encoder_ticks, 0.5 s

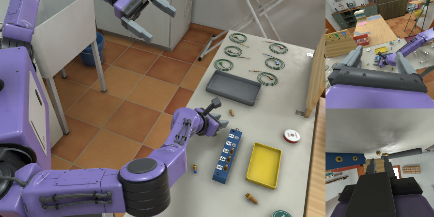R joints 102 23 58 88 21 39 81, 690 -31 37, 79 30 -53, -35 94 0, 26. L joints 153 57 59 120 107 30 -12, 493 61 392, 61 -72 -32, -79 -52 -32, 94. Torso joints 675. Camera 291 -603 786, 21 66 -72, 96 -29 1
3207,2309,2704,3050,2291,2492,2968,26,3792,2694,2722,3418,3268,2386,1913,94,675

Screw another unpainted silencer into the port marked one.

3183,2290,2708,3008,2293,2473,2970,23,3791,2694,2722,3417,3268,2386,1912,94,675
